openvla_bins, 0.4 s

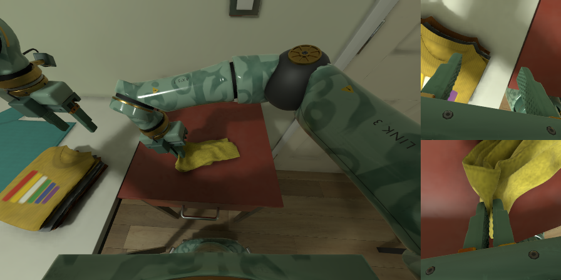R -97 43 444, 25 58 77, 97 -10 -24, 7. L -356 -36 374, 0 58 81, 100 5 -3, 69. Base. Head 0 55. Camera 1228, 0 -57 -82

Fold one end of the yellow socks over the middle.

114 139 146 129 130 127 13 128 128 128 128 128 128 160 128 128 128 128 128
